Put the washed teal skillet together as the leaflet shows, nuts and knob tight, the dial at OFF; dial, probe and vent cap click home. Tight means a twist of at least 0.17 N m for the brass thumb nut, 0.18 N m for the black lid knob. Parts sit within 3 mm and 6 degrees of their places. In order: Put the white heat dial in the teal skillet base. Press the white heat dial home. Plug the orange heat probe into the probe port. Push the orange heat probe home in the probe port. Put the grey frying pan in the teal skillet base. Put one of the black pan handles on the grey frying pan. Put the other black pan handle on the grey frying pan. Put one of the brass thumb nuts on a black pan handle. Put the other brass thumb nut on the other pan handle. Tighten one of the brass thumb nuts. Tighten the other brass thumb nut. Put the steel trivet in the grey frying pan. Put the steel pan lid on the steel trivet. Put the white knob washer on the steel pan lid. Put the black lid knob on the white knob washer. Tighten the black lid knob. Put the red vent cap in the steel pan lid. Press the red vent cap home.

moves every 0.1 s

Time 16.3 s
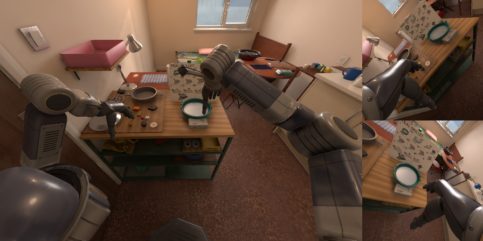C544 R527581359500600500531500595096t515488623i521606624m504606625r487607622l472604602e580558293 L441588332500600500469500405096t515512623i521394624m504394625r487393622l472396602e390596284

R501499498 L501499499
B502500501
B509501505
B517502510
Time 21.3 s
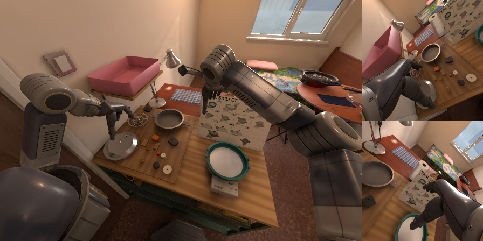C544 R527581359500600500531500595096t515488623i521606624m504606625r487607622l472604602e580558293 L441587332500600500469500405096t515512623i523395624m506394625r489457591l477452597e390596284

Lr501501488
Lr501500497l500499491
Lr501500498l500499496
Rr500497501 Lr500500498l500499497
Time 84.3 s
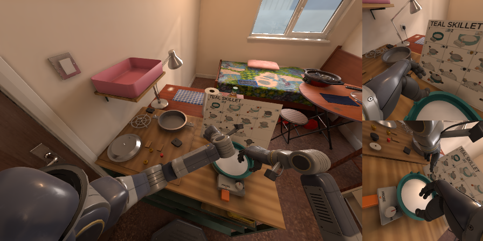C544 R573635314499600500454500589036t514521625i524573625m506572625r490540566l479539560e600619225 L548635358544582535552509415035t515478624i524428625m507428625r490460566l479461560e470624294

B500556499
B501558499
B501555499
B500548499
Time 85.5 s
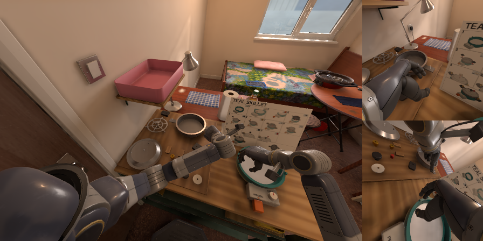C544 R574635314500600499454500589036t514522625i524573625m506572625r490540566l479539560e599619225 L550635358545582535552509415035t515478624i524428625m507428625r490460566l479461560e470624295

hold
hold
hold
hold
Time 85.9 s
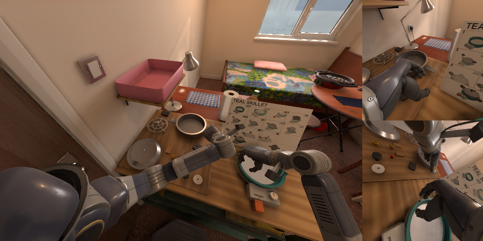C544 R574635314500600500454500589036t514521625i524573625m506572625r490540566l479539560e599619225 L550635357545582535551509415035t515478624i524428625m507428625r490460566l479461560e470624295

R492501508 L493500507
R485503519 L487502516
R477505531 L479504527
R472507540 L474505536
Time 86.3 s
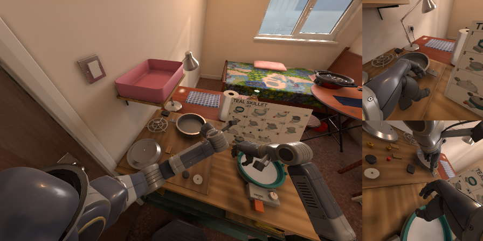C544 R569637322500600499454501589036t514521625i524573625m506572625r490540566l479539560e600618233 L545636364544582535551509415035t515478624i524428625m507428625r490460566l479461560e468624296

R468508544 L471505540
R468508545 L471505540
R468508544e492487544 L471505540
R468508544e489485544 L470505540
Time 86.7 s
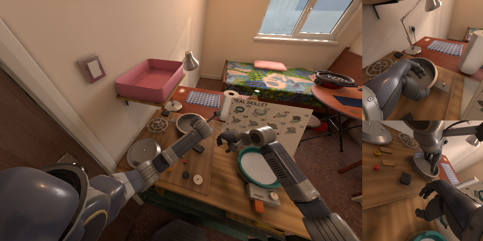C544 R556641341500600499453501588036t514522625i524573625m506572625r490540566l479539560e598613252 L534639382545582535551508415035t515478624i524428625m507428625r490460566l479461560e463624298

R468509544e484485543 L470505540
R468509545 L471504540
R468508545 L471505540
R468508544 L471505540e493486518
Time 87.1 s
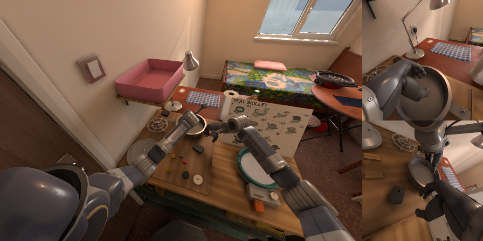C544 R541645363500600499453501588036t514522625i524573625m506572625r490540566l479539560e590606270 L520642402545582535551508415035t515478624i524428625m507428625r490460566l479461560e459621303

R469508544 L471505540
R471507542502499500500 L471504540
R477505532 L472505538
R485503521 L475506534
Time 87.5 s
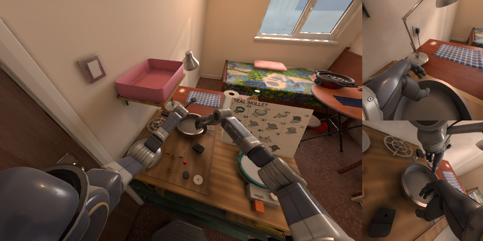C544 R530648379500600499453501588036t514522625i524573625m506572625r490540566l479539560e575599285 L508645420545582535551508415035t515478624i524428625m507428625r490460566l479461560e457613311

R493502510 L483509523
L493512510
L499508501
R501499498
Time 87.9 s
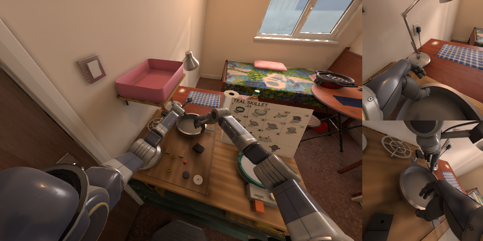C544 R529649381500600500453500588036t514522625i524573625m506572625r490540566l479539560e572597287 L505649425545582535551508415035t515478624i524428625m507428625r490460566l479461560e458610314

L500499498
hold
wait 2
R501499498
R502499498 L501498498
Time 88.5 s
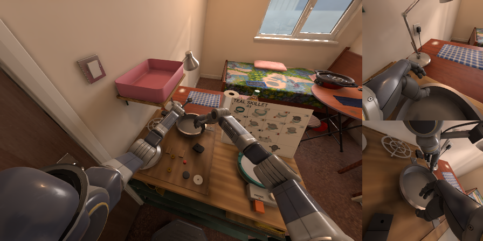C544 R529649382500600500453500588036t514522625i524573625m506572625r490540566l479539560e572597287 L505649425545582535552508415035t515478624i524428625m507428625r490460566l479461560e458610314

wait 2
L500499498
hold
R499502497500501500500t501506500i500495500m500495500 L500502498t500496500i500504500m500505500
R498507495500502500500 L500507497500501500500
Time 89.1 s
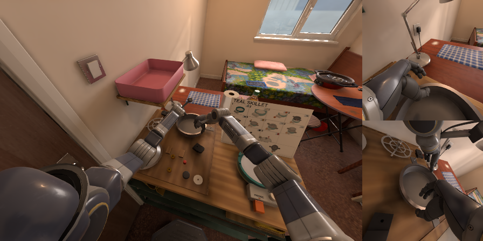C544 R529649381500600500453500588034t515523625i524572625m506571625r490540566l479539560e572597287 L505649425545582535552508415034t515478624i524428625m507429625r490460566l479461560e458610314

R498512495500502500500t500506500i500495500m500495500 L500512496t500496500i500504500
R499513496500502500500t500505500i500495500m500495500 L500513496500501501500t500496500i500504500m500505500
R499511497t500505500i500495500m500495500 L501511497i500504500
R499509498t500505500i500495500m500495500 L501508498t500497500i500504500m500505500
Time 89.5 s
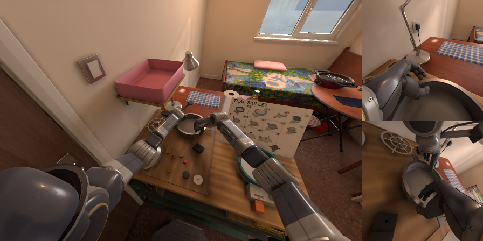C544 R528655380500600500456500590019t515530625i524565625m506564625r490540566l479539560e571600285 L505655424544583534550509414023t515472624i524434625m507436625r490460566l479461560e459611313

R500506498t500505500i500495500m500495500 L500505499t500497500i500504500m500505500
R500503498t500505500i500495500m500495500 L500503499t500497500i500504500m500505500
Rt500505500i500495500m500495500 Lt500497500i500505500m500505500
Rt500501500i500495500m500495500 Lt500497500i500505500m500505500
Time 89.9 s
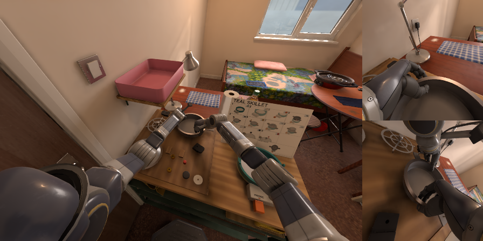C544 R528657380500600500456500590009t515534625i524559625m506558625r490540566l479539560e570601285 L505657424545583534550509414015t515469624i524438626m507442625r490460566l479461560e459610313

Ri500495500m500495500 Lt500496500i500499500m500505500
R500499499t500500499i500494500m500495500 Li500499499m500505500
Rt500503499i500499500m500497500 Lt499496500m500505500
Rt501512497i499496498m500497498r500500499l500500499 Lt499496500
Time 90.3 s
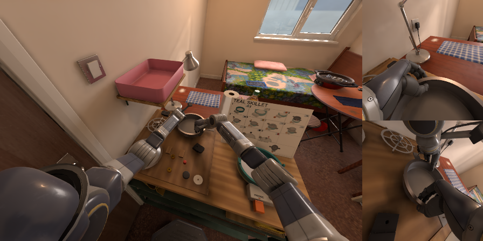C544 R528657380500600500456500590006t515533625i524554626m506554626r490540566l479539560e570601285 L505657424544583534550509414008t515465624i524438625m507447626r490460566l479461560e459610313

Rt502522493i498493497m500494496r500500497l500500497 Lt500496500i500499500m500500499
Rt503527489i498490495m499491494 Lt500496500m500499499
R500493498t502525490r500500497 L500494498t500496500
R500483498i497489496m499490495r500500497l501501498e505492503 L500483497t500496500i500499500
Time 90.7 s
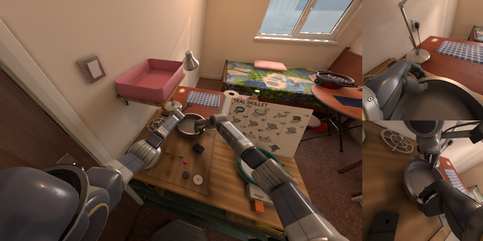C544 R528657380500600500456500590002t516537624i524554625m506554625r490540563l479539557e571601285 L505657424544583534550509414005t515461624i524437625m507446625r490460566l479461560e459611313

R504474493i497489496l501501498 L504473492t500498500
R511468483r500500497l501501498 L511467484t501492497i499504499m499506497r500500499l500500499
R519471472r500500497l500500498 L517470472t502485493i499508498m499510495r500500497l501500497e496510492
R525480464499499500500 L523478463t502479491i498511497m499513494e498513488
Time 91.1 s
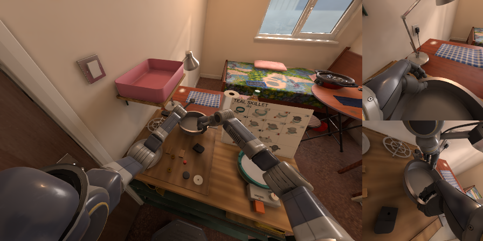C544 R532645373500600501456499590002t515537624i524554625m506554625r490540560l479540554e581600281 L509645417545583534550509414002t515459624i523438625m506446625r490460565l479461559e457614310

R528487459r500501497l500500498 L527485459500499500500t502480491i499509497r500500497e503514486
R529489458499499500500 L529488458r500500497l501500498e506513486
R529489458 L529489458i499509497l500500498e507511487
R529489458499499499500t502523491r499501499l500501499 L528489457r500500497l500500498e508508488
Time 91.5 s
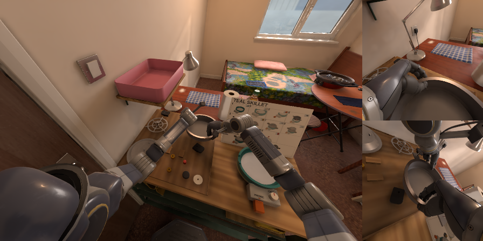C544 R544639356499600501455499589002t515537624i524554625m506554625r490541557l479540552e593607267 L520640400544583535551509415001t516458624i524438625m508446626r490460561l479461556e458620304

R528489458 L528488457500499500500r500500497l500500498
R528489458499499499500 L528488458
R528490458r500502499l500501499e516507465 L528489458r500499498l500499498
R528490458499499500500 L527489458
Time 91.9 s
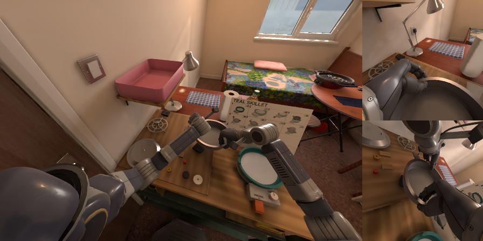C544 R556635339500600501454499589002t515537624i524554625m506554625r490542556l478542552e600612250 L532635382544583535552509415001t516458624i524438625m508446626r490460559l479460553e462623299

R528489458 L527489458
R528489459498498500500 L527488458500499500500r500499499l500499498
R527493461 L525492460
R524499464e501506466 L523498463
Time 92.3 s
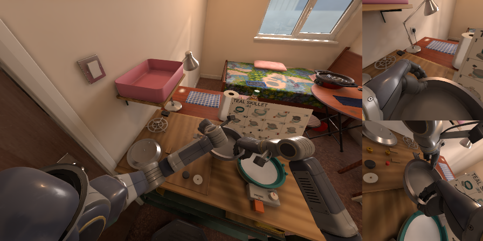C544 R568631321499600500453499588002t515537624i524554625m506554625r490543556l478542551e602616234 L544632364543583536553509416001t516458624i524438625m508446626r490459557l478459551e469624296

R517507473 L516506472m497512494r499499499
R508514486 L508513486
R501514495 L501514496500500500500
L498507500
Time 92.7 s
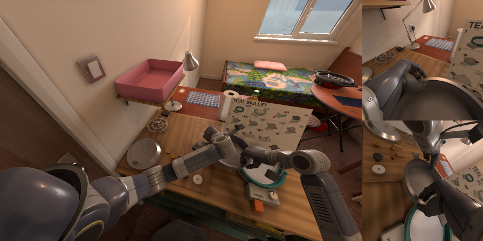C544 R573636314499600500452500588002t515537624i524554625m506554625r490543556l478542551e599620225 L549636357543583536553509416000t515458623i524438625m504447625r490458556l478459551e470625294

R499501500
hold
R499499499
hold
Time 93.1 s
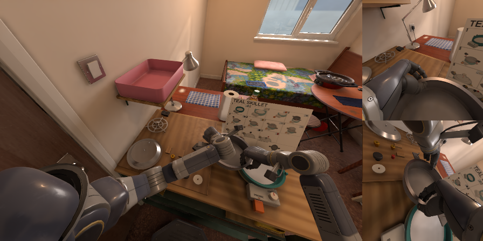C544 R573637314499600500452500588002t515537624i524554625m506554625r490543556l478542551e599620225 L549637357543583536553509416000t515458623i524438625m504447625r490458556l478459551e470625293

hold
R497499500 L497498500
L497498500
R498499499
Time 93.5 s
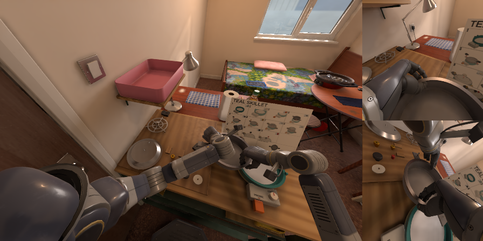C544 R573637314499600500452500588002t515537624i524554625m506554625r490543556l478542551e599620225 L548637357543583536553509416000t514458623i524438625m504447625r490458556l478459551e470625293

Lt502481492m501511494r500499499
hold
hold
B500494500
B500482500
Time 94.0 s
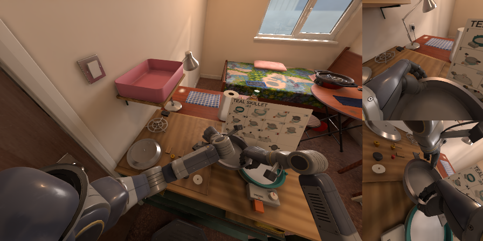C544 R573637314499600500452500588002t515537624i524554625m506554625r490543556l478542551e600620225 L548637357544583536553508416001t515458624i524439625m506447625r490457556l478459551e471625293

B500468501
B500457501
B500449501
B500445501
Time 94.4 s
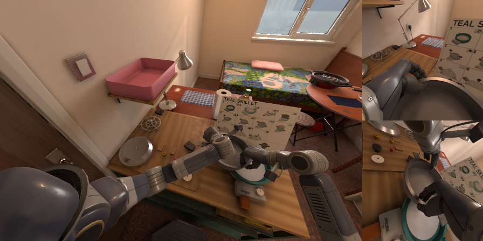C544 R574637314500600500452500588002t515537624i524554625m506554625r490543556l478542551e603620224 L549637357544583536553508416001t515458624i524439625m506447625r490457556l478459551e474625292

B500446501
B500452501
B501460501
B501471500
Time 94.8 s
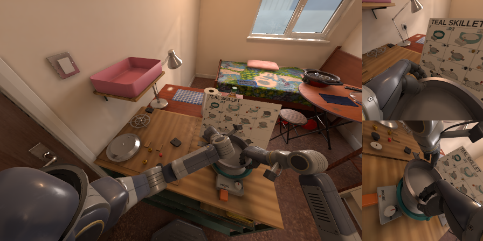C544 R572637315499600500452500588002t515537624i524554625m506554625r490543556l478542551e597620226 L547637358543583536553509416001t515458624i524439625m506447625r490457556l478459551e469625294

B500484500
hold
hold
hold
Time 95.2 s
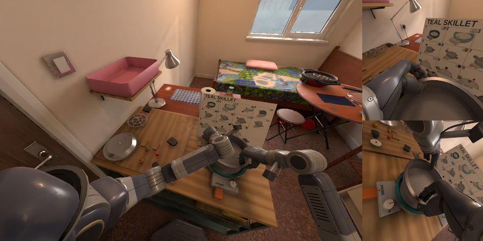C544 R572637315499600500452500588002t515537624i524554625m506554625r490543556l478542551e598620225 L547637358544583536553509416001t515458624i524439625m506447625r490457556l478459551e469625293

R500499499499500499500
Lt500481492i498509497m499510494
hold
hold
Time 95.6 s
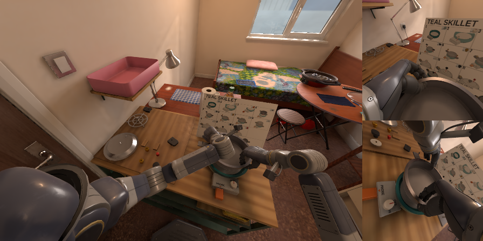C544 R573637314500600499452501588002t515537624i524554625m506554625r490543556l478542551e599620225 L548637357543583536553509416001t515458624i523438625m506447625r490457556l478459551e470625293

hold
hold
R500504497502500498500 L501502498502500499500
R503510496504501497500 L504506497504501498500
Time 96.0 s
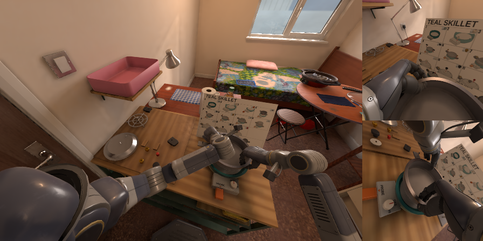C544 R573637314500600500452500588002t515537624i524554625m506554625r490543556l478542551e598620224 L548637357544582536553509416001t514458624i523438625m506447625r490457556l478459551e470625293

R502514496 L503511496504501498500
R500515498501500499500 L500514498
R499516499500500499500 L499515499
R499516499 L498515499
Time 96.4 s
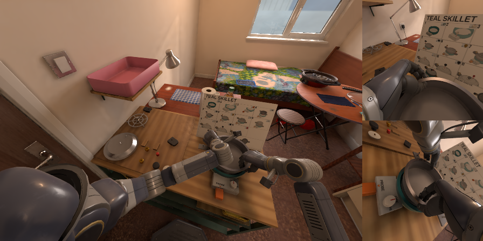C544 R574644314502600504453498588002t515537624i524554625m506554625r490543556l478542551e593624220 L550643357546580539553511416001t514458624i523438625m506447625r490457556l478459551e468627291

R498514499 L498513499
R498510499 L499510499
R499507499t501522491i497488495 L499507499
R500506499 L499506499
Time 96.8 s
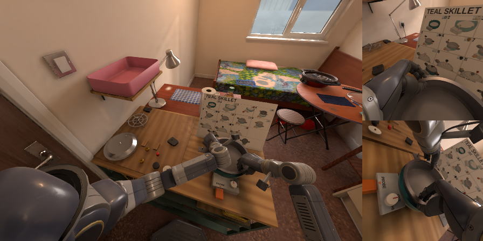C544 R574649314502600504453498588002t515537624i524554625m506554625r490543556l478542551e590626218 L550648357546580539553511416001t515458624i523438625m506447625r490457556l478459551e468628289

hold
L498500499
R499500500
hold
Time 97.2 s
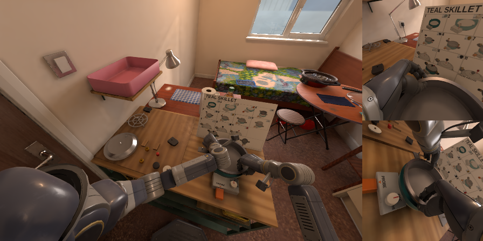C544 R574651314502600504453498588002t515536624i523554625m506553625r490543556l478542551e589627218 L550649357546580539553511416001t515458624i523438625m506447625r490457556l478459551e468628289

L499499499
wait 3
Rt501519493i499491496m500492496 Lt500485494m500509496
R499500499500499500500t500508498i500496499m500497499 L499501500500499500500t500494498i500504499m500504498
Rt500499500i500501500m500501500 L499501500500500500500t500501500i500499500m500499500
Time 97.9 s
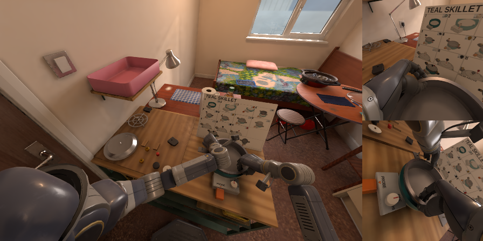C544 R574651314502600504453498588002t515536624i523554625m506553625r490543556l478542551e589627218 L550649357546580539553511416001t515458624i523438625m507447625r490457556l478459551e468628289

R499499499t500498500i499502500m499502500 L499499500t500502500i500498500m499498500
R499492500499501499500t500497500i499503500m500503500 L499491500t499503500i500497500m499497500
R500483499t500497500i500504500m500504500 L499480500t499503500i500496500m500496500
R507476495500500500500t500491499i500511500m500511500r500498504l501498502 L498468500500501499500t500513500i500489500m500487499r500500503l500500502
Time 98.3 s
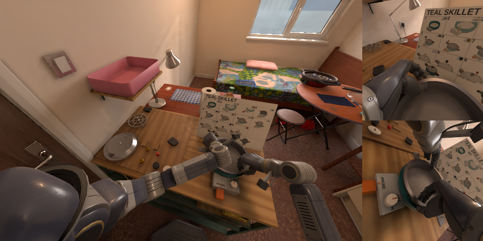C544 R574647313503600503453498588011t515531625i523557625m506557625r490543556l478542551e591626219 L550646357545580539553511416009t514462624i523435625m506441626r490457556l478459551e468627290

R517474491t500487499i501514500m500514500r500499504l500499502 L494464500500503500500t500522500i500481501m500478498r500501504l500501503
R530479485500499500500t500491499r500498507l500499504 L479478504498512503500t501527500i500475501m500473499r500502507l501502506
R539486481t500497500l500499503 L463495508496521506500t500526500i500476500m500476500
R543488480499499501500m500502500r500500504l501498504e513488486 L454506510495525507500i500487499m500486500r500500504l500500503
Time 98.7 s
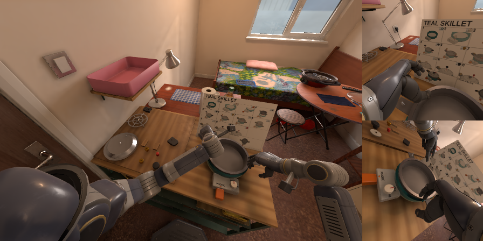C544 R586639308502600504452498588034t515521624i524571625m506570625r490541562l478541555e595622216 L541637359548583528537510408063t515489624i523409626m506414625r490459562l479461556e461629289

R543488480499498501500r500500502l501498503e516485488 L453511510496527508500t500509500i500497499m500494500r500500502l500500502
R544488480499498500500r500500502l501499504 L454513510497528508500i500503500r500500502l500500502
R544489480499499500500l500500502 L454514509498527508500i500504500l501501502
R544488480499499500500r500500502 L454514509498527509500r500500502e477499498
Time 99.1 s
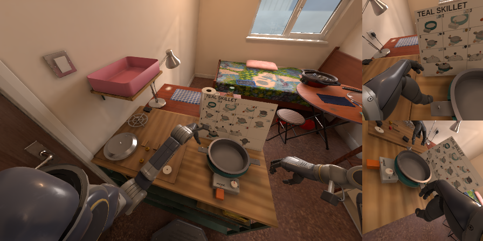C544 R606634299501600502450498587034t515522624i524571625m506571625r490541565l479539559e602616211 L522642363544590505497507400076t515498624i523407625m506408625r490459565l478461559e448633283

R543488479499498500500r500499501l500500501 L455514509499527509500r500501501e478496505
R543488479 L455514509500527509500
R543488480499499500500 L455515508501527510500
R543488480499499500500e516479497 L455514508502527510500
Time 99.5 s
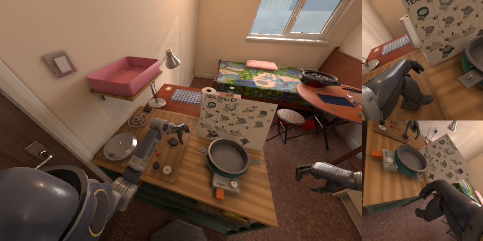C544 R625629290501600501448499586034t515522624i524571625m506571625r490540566l479539560e607609208 L502649366530595490458503409075t515498624i523408625m506408625r490460566l479461559e440631285

R540489482499499500500e515479498 L457513508502526509500
R530492485499499500500e512483500 L465511506502521506500
R519494490 L475508504502515504500
R509497495 L487504501501508503500
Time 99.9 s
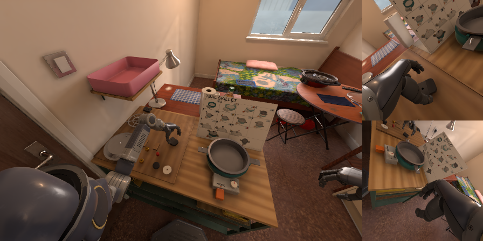C544 R638625284500600500447500585034t515522624i524571625m506571625r490540566l479539560e612602207 L488654369517597485433501425075t515498624i523408625m506408625r490460566l479461559e433628290

R502498498
hold
hold
L499499500
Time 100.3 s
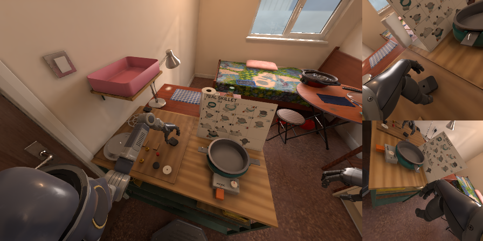C544 R640625283500600500447500585034t515522624i524571625m506571625r490540566l479539560e612602207 L486655369515598485430499429075t515498624i523408625m506408625r490460566l479461559e433627291

hold
Le495497502
Le487494503
Le481491505
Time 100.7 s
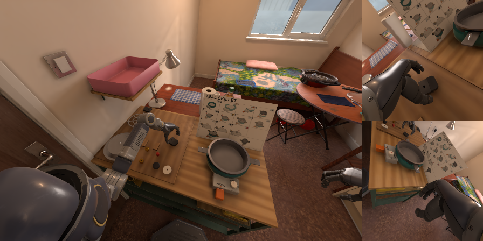C544 R640625283500600500447500585034t515522624i524571625m506571625r490540566l479539560e612602207 L486655370515598485430499428075t515498624i523408625m506408625r490460566l479461559e431626291

Le479489506
Le479487506
Le479486507
Le479485508
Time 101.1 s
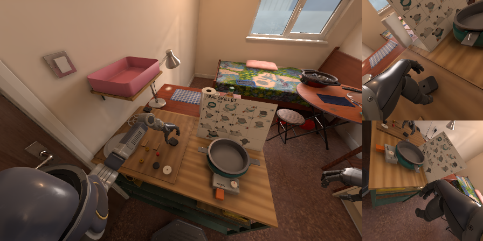C544 R640625283500600500447500585034t515522624i524571625m506571625r490540566l479539560e612602207 L486655369514598485430499428075t515498624i523408625m506408625r490460566l479461559e422621294

Le479483508
Le481482508
hold
hold
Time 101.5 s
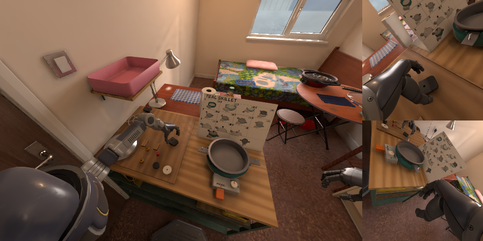C544 R640625283500600500447500585034t515522624i524571625m506571625r490540566l479539560e613602207 L486655369515598485430499428075t515498624i523408625m506408625r490460566l479461559e414615297

hold
L501506499501501500500t500495500i500506500m500505500e500500500
L501512499
L500514499i500506500m500505500
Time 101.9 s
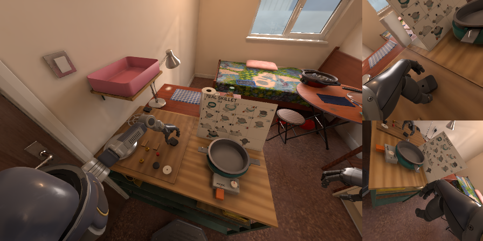C544 R640625283500600500447500585034t515522624i524571625m506571625r490540566l479539560e612602207 L486658370514598485430500429067t515494624i523414625m506412625r490460566l479461559e414615296

L501514499500501499500t500496500i500506500m500505500
L500512499t500496500i500505500m500505500
L499509499t500496500i500505500m500505500
L499505499t500496500i501505500m500505500
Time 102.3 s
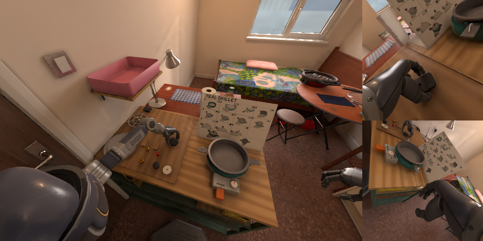C544 R640625283500600500447500585034t515522624i524571625m506571625r490540566l479539560e612602207 L486663369515598485429500430058t515491624i523419625m506417625r490460566l479461559e416617295

L500503499t500496500i501505500m500505500
Lt500496500i500505500m500505500
Lt500496500i500505500m500505500
Lt500496500i500505500m500505500
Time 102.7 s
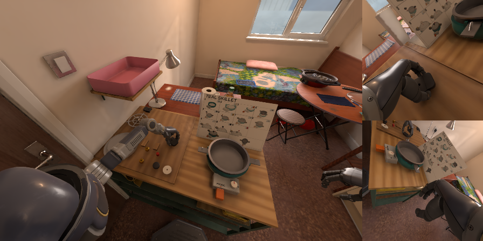C544 R640625283500600500447500585034t515522624i524571625m506571625r490540566l479539560e612602207 L486664369515598485429500430047t515486624i524425625m506424625r490460566l479461559e416617295

Lt500501500i500499500m500504500
Li500499500m500505500
Lt501488499i499505499m500504499r500500499
Lt502474495i499512498m500508497r500500497l500500498
